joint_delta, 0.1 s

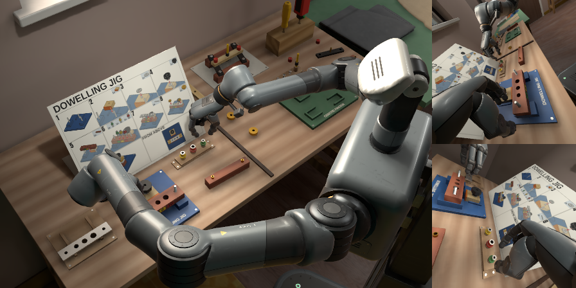R joints 30 53 -41 121 42 -68 32, 555 -124 81, -1 0 -100, 88 47 -1, 14, tips 17 25 124, 25 67 125, 6 44 75, -13 40 66. L joints 85 68 -92 85 138 -58 -71, 597 214 102, -1 0 -100, -4 100 1, 47, tips 17 -15 124, 26 -78 125, 6 -78 125, -13 -40 66. Torso joints 655. Base. Camera 55 770 1226, 29 -58 -76, -89 -46 1

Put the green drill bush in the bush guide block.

R500500500499500501500499t500500500i500500499m500500500r500500500 L517541461558468612634500t500500500i500500500m500500500r500500500 B500500500
